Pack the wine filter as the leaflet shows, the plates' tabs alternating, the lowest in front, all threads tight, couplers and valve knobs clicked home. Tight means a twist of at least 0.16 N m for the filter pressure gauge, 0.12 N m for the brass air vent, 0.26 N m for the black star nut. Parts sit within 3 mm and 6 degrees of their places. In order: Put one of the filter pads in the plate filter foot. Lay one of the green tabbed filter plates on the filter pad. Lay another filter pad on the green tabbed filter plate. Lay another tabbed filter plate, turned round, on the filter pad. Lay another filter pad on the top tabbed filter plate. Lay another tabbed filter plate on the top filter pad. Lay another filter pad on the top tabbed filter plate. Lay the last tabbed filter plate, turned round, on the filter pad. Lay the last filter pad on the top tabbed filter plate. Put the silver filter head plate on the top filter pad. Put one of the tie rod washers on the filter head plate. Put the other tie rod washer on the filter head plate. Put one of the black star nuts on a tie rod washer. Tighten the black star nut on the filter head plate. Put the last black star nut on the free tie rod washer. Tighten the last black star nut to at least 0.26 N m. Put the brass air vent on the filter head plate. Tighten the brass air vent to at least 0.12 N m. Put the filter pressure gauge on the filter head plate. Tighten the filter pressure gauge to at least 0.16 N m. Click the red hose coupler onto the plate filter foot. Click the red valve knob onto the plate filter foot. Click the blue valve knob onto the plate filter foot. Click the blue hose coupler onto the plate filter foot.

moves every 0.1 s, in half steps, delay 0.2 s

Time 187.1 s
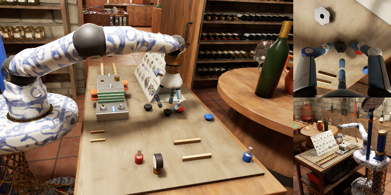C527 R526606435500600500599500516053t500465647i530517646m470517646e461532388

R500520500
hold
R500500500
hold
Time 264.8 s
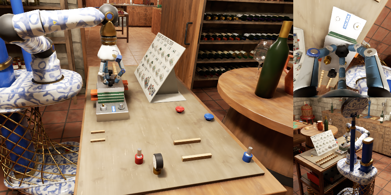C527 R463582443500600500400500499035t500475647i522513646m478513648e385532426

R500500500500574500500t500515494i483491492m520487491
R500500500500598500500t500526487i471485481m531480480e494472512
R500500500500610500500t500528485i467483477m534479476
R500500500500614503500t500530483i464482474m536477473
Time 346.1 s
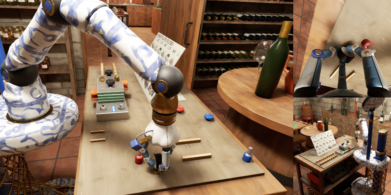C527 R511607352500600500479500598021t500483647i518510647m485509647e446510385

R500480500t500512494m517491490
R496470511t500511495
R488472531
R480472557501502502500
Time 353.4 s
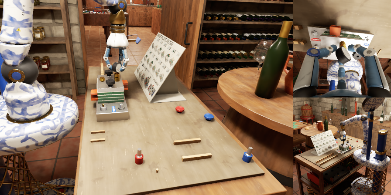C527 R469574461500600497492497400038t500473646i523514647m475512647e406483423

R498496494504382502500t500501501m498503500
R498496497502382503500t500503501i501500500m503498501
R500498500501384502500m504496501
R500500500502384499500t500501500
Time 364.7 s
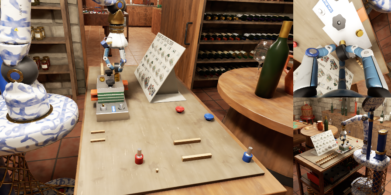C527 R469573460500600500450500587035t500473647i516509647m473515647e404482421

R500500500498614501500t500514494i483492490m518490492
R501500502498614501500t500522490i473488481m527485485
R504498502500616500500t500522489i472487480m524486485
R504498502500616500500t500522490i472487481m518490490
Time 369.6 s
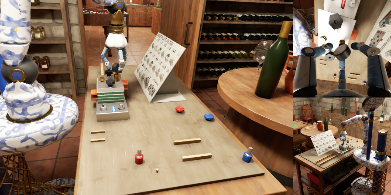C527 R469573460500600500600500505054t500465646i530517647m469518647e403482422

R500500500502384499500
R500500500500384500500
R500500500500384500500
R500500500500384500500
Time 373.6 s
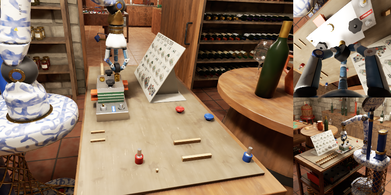C527 R468574461500600500583500556023t500485646i523512646m487513644e403482422

R502498496499606498500
R502498496499606498500i472484483m516481487
R502498496500608500500
R502498496500602500500
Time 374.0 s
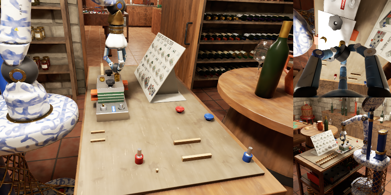C527 R468574461500600500599500484023t500485646i522512646m487513644e403482422

R499498496500574500500
R499498496498546501500i474483483
R499498496498532501500
R499498496499528498500t501524486m516481487
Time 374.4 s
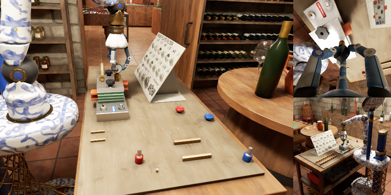C527 R469574461500600501571501429022t500485646i521512646m486511644e403482422

R499498496499528498500
R498498497500528500500t501524486i475482484m516481488
R498498497500526500500
R498498497500526500500
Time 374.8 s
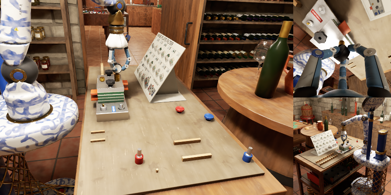C527 R469574460500600500554500416022t500484646i521512646m486511644e403482422

R498498497498528501500
R499498498498528501500t501524486m515481488
R499498498500526500500
R499498498500526500500
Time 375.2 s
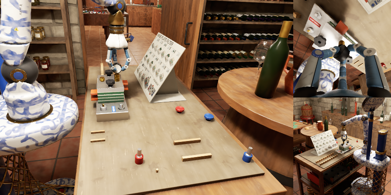C527 R469574460500600501536501407023t500484646i522511646m486511645e403482422

R499498498500528500500
R499498498497528500500
R497498500497528500500t501525485i476482484m514481488
R497498500500528500500
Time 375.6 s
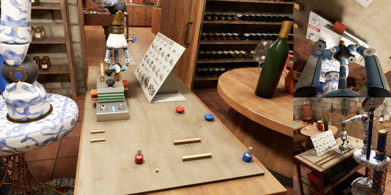C527 R469574460500600501517501401022t500484646i521511646m486511645e403482422

R499498498500528500500
R499498498500526500500
R497498500500526500500t501525485m513481489
R497498500500528500500
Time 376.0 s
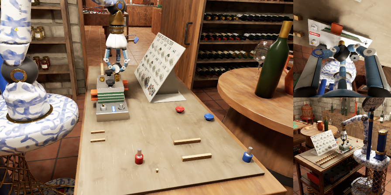C527 R469574460500600500497500400022t500484646i521511646m485511645e403482422

R498498501498528501500
R498498501497528500500
R498498501499528498500
R498498501500528500500t501525485i477481484m512481489
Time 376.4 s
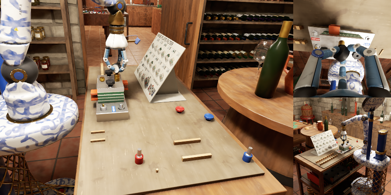C527 R469574460500600501477500403023t500484646i521511646m485511645e403482422

R500498500500526500500t501525485m512480490
R500498500500526500500t501525485m511480490
R498498501500528500500t501525485
R498498501498528501500t501525485
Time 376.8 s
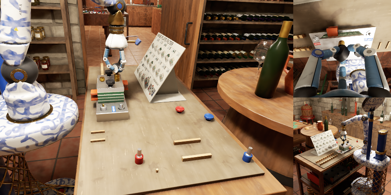C527 R469574460500600501458501409023t500484646i521511646m485511645e403482422

R498498501498528501500t501525485
R500498500500526500500t501525485
R500498500499516498500t501525485i478480484m511480490
Rt501525485
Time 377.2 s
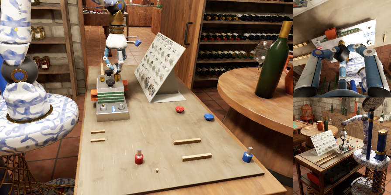C527 R469574460500600501441500419023t500484646i521511646m485511645e403482422

Rt501525485m510480490
Rt501525485
Rt501520489i482486489m510488493
Rt500507497i494495497m503495498
R501498502500498500500t500499500i501500500m499500500
R500498500500494500500t500498500i501500500m499500500
R500498500500490500500t500498500i501500500m498500500
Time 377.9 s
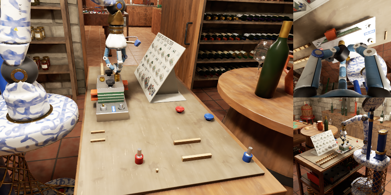C527 R469574460500600500437501422023t500484646i522512646m485511645e403482422

R498498501500478500500t500498500i502500500m498500500
R500500500500462500500t500493500i505502500m494502500
R500500500500432500500t500486500i511507500m488505501
R500500500500402500500t500486500i510507500m488505501
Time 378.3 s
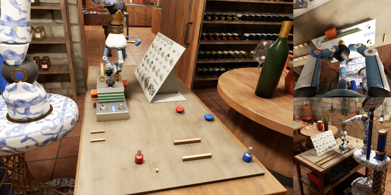C527 R469574460500600501444501417029t500481647i524513646m483512645e403482422

R500500500500386500500t500490500i506505500
R500500500500384500500i501501500
R500500500500384500500i498499500
R500498500503384500500i497498500
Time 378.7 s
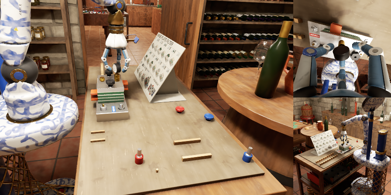C527 R469574460500600500504500400054t500467647i534519646m471517646e403482422

R500498500503384500500
R500500500500382500500
R500500500500384500500
R500500500500384500500
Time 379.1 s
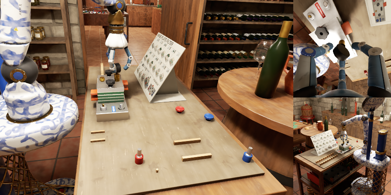C527 R469574460500600501577500436054t500465647i531518646m470518646e403482422

R500500500502384499500
R500500500502384499500
R499500498500384500500
R502500499500390500500
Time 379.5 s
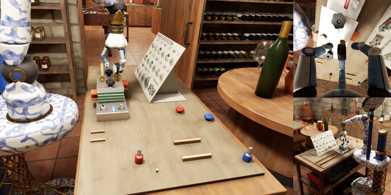C527 R469574460500600500599499515054t500465647i531517646m470518646e403482422

R500500500500430500500
R500498500500472500500
hold
hold
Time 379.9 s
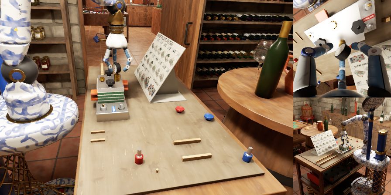C527 R469574460500600500565499576054t500465647i531517646m470518646e403482422

R500500500500504500500t500503500i498499500m502499500
Rt500506500i496498500m504498500
R500500500500506500500
Rt500506500i496498500m504498500
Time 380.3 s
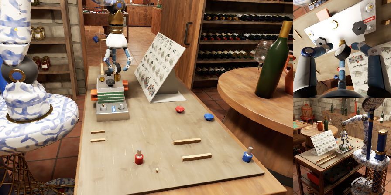C527 R469574460500600500563499577053t500466647i531517646m470518646e403482422

R500500500500506500500t500506500i496498500m504497500
R500500500500506500500t500505500i500501500
R500500500500508500500t500505500i501501500m504498500
R502500499500514500500t500505500m504498500
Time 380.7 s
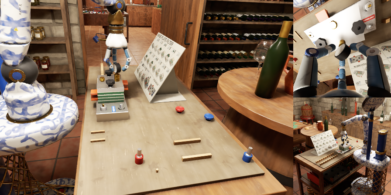C527 R469574460500600500566499575042t500473647i527515646m475515646e403482422

R500500500500528500500t500505500m504498500
R500500500500540500500t500505500m504497500
R499500498498538501500t500505500m499499500
R499500498498532501500t500505500m499499500
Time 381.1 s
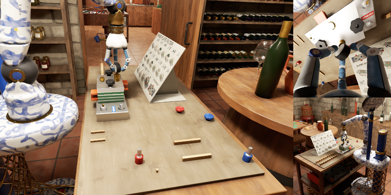C527 R469574460501600500574499567036t500480647i528516647m479513647e403482422

R499500498500530500500t500505498i494497498m506493497
R499500498500530500500t500512493i483490493m519485490
R498500501500528500500t500519489i474485488m527480483
R498498501500528500500t500520488i477487488m528478481
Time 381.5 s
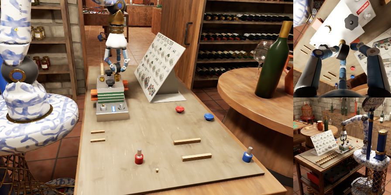C527 R469574460500600500589500546034t500483647i527516646m478516647e403482422

R497498502500528500500t500522487i484489491m527477480
R495498504500528500500i489489493m524475481
R496496505500528500500i490489494m523473481
R496496505500528500500m522472481
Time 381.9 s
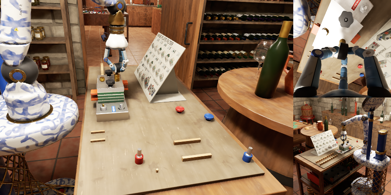C527 R469574459500600500596500527022t500484646i514511642m485517646e403482422

R496496505502528499500
R496496505502528499500m520471481
R498496507500528500500
R498496507500528500500
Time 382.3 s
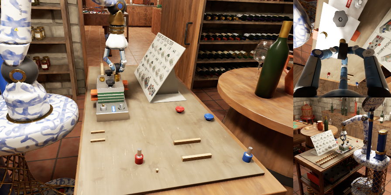C527 R469574459500600500600500507022t500484646i515510642m485517646e403482422

R498496507500522500500i490492494m520469481
R498496507502514499500
R499498508502510499500t500524486i489492494m521474481
R499498508502510499500t499523486m522479482
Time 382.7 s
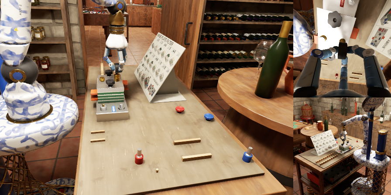C527 R469574459499600500599500489021t500484646i516510643m484513646e403482422

R500496510500510500500
R500496510500510500500t499522487i489491494
R500498510500510500500
R500496510502510499500
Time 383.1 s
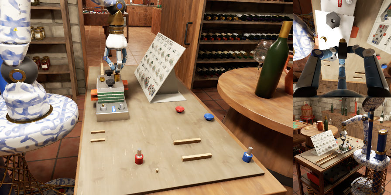C527 R469574459500600500598500482020t500484646i516510643m483510645e403482422

R500496510502510499500
R500496510502512499500
R500500503500498500500
hold
